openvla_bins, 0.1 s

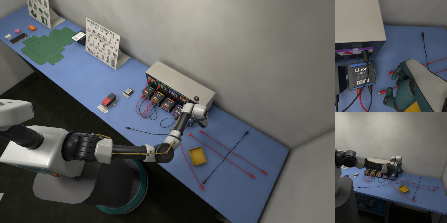R 192 80 1193, -41 45 79, 90 7 43, 11, tips 18 29 107, 17 66 108, 6 43 74, -10 40 66, -21 39 60. Base. Camera 1207, -3 -49 -87

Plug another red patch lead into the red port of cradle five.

124 139 135 134 111 111 28 128 128 128 128 128 128 128 128 128 128 128 128 128 128 128 128 128 128
